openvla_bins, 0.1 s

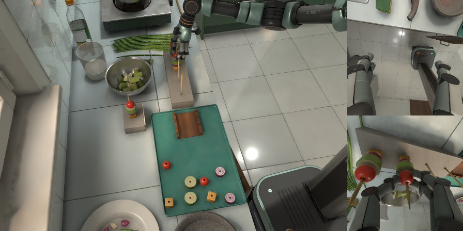R 11 -270 1258, -26 70 67, 44 70 -56, 24, tips 0 -20 146, 12 22 146, -12 19 147. L 381 386 614, 3 56 82, -25 -80 55, 126, tips 0 75 145, 12 -74 147, -12 -74 147. Base. Camera 1014, -3 -56 -82

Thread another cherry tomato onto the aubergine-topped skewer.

130 122 122 128 128 128 74 128 123 128 128 132 128 128 132 128 128 128 128 128 128 128 255 128 128 128 128 128 128 128 128 128 128 128 128
